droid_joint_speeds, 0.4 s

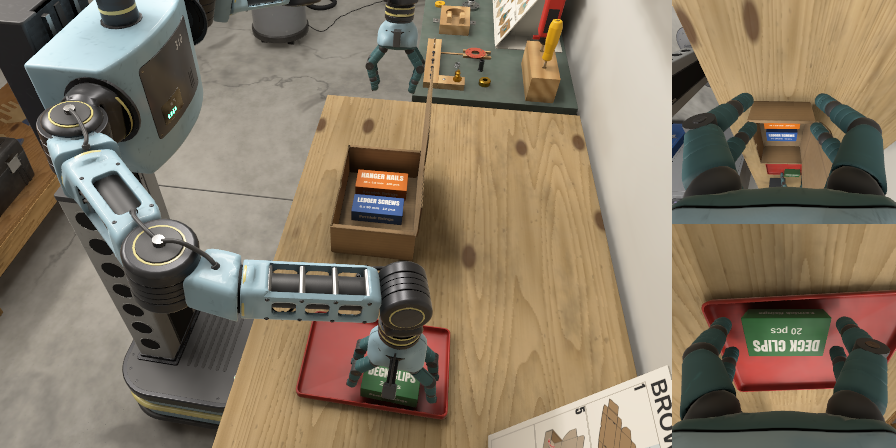R joints 81 48 -89 60 -92 83 14, 576 -383 886, 0 0 -100, -100 4 1, 109, tips 19 -63 131, 19 62 131, -19 63 131, -19 -63 131. L joints 72 52 -56 94 -90 102 41, 503 243 1020, 0 -21 -98, 100 3 0, 63, tips 19 40 131, 19 -40 131, -19 -40 131, -19 40 131. Torso joints 691. Base. Camera 575 -799 1675, -14 67 -73, 98 18 -2

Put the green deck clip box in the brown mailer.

[-0.01, 0.01, 0.00, 0.03, -0.01, -0.01, 0.02, 0.08, 0.000, 0.010, 0.000, 0.000, -0.012, 0.000, 0.000, -0.012, 0.000, 0.000, 0.012, 0.000, 0.00, 0.00, 0.00, 0.00, 0.00, 0.00, 0.00, 0.43, 0.000, 0.000, 0.000, 0.000, 0.000, 0.000, 0.000, 0.000, 0.000, 0.000, 0.000, 0.000, 0.000, 0.000, 0.000, 0.000]
